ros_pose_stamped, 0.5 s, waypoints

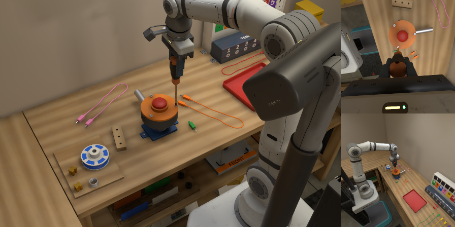R 481 34 1121, 1 0 -100, 100 -9 1, 31. Base. Camera -334 593 1920, 59 -39 -71, -53 -84 2
pose: {position: {x: 0.4810, y: 0.0335, z: 1.1209}, orientation: {x: 0.737, y: 0.676, z: 0.002, w: 0.003}}
gripper: {position: 0.0315}
base: {forward: 0.0000, left: 0.0000, turn_left: 0.000}

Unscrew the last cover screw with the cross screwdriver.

pose: {position: {x: 0.4770, y: 0.0314, z: 1.1188}, orientation: {x: 0.237, y: 0.972, z: 0.001, w: 0.002}}
gripper: {position: 0.0219}
base: {forward: 0.0001, left: -0.0001, turn_left: 0.000}
